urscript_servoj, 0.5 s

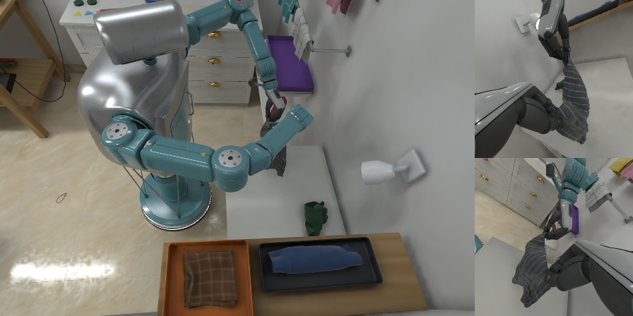R joints 104 13 -98 72 111 -62 -31, 532 10 303, 0 -17 -99, 9 98 -17, 0, tips 17 42 124, 19 53 126, 5 41 122. L joints 107 56 -120 113 78 -23 39, 483 151 235, -11 -33 -94, -87 50 -7, 0, tips 14 -38 125, 22 -48 125, 4 -46 125. Torso joints 299. Base. Camera 389 -573 1079, -2 51 -86, 98 16 8
servoj([1.8179, 0.2277, -1.7070, 1.2511, 1.9366, -1.0785, -0.5395]) # right
rq_move(255) # right
set_thumb([0.017, 0.042, 0.124]) # right
set_index([0.019, 0.053, 0.126]) # right
set_middle([0.005, 0.041, 0.122]) # right
servoj([1.8681, 0.9799, -2.0984, 1.9782, 1.3551, -0.3938, 0.6826]) # left
rq_move(255) # left
set_thumb([0.014, -0.038, 0.125]) # left
set_index([0.022, -0.048, 0.125]) # left
set_middle([0.004, -0.046, 0.125]) # left
set_torso([0.299])
set_base([0.000, 0.000, 0.0000])

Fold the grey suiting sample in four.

servoj([1.8749, 0.2874, -1.8333, 1.4024, 1.8000, -0.8530, -0.0889]) # right
set_thumb([0.017, 0.058, 0.117]) # right
set_index([0.020, 0.037, 0.120]) # right
servoj([1.8405, 1.0149, -2.0041, 2.0666, 0.9873, -0.5985, 1.1380]) # left
set_thumb([0.017, -0.059, 0.117]) # left
set_index([0.020, -0.037, 0.120]) # left
set_middle([0.005, -0.040, 0.122]) # left
set_base([0.000, 0.000, -0.0003])
